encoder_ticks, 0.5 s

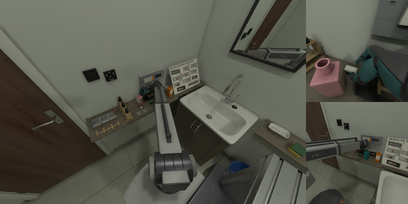R joints 35 83 183 51 -69 -34, 710 -258 55, 6 57 -82, 100 -5 4, 16, tips 15 23 122, 15 72 123, 6 36 87, -9 32 78, -18 32 70. Torso joints 649. Base. Camera 17 120 770, 55 -43 -72, -62 -79 0
2448,2991,183,2625,1265,1657,16,15,23,122,15,72,123,6,36,87,-9,32,78,-18,32,70,649,0,0,2048

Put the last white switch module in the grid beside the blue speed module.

2433,2968,180,2627,1287,1649,16,15,23,122,15,73,123,6,36,87,-9,31,77,-17,33,71,649,0,0,2048
